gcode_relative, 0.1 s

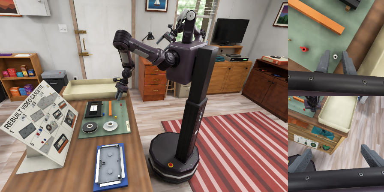R 325 -47 388, 40 59 -70, 92 -28 29, 110. L 378 414 35, 9 42 -90, 98 -19 1, 26. Base. Camera -420 1036 642, 56 -66 -50, -75 -66 4

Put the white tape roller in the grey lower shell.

T2 G91 G1 X0.0 Y0.0 Z0.0 A0.0 B0.0 C0.0 S1.3
